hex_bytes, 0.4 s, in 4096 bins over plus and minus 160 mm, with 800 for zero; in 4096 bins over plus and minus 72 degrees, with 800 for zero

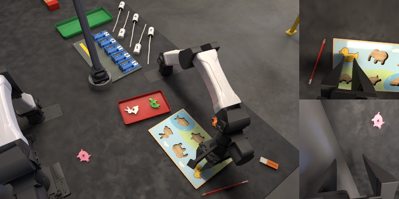R -311 726 243, -5 100 2, 87 3 49, 75. L 172 812 324, -15 98 -10, -49 1 87, 26. Camera 1697, 0 80 60, 100 0 0

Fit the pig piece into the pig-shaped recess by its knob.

800800800800800800000A8B9B56BF7F58248B0A87
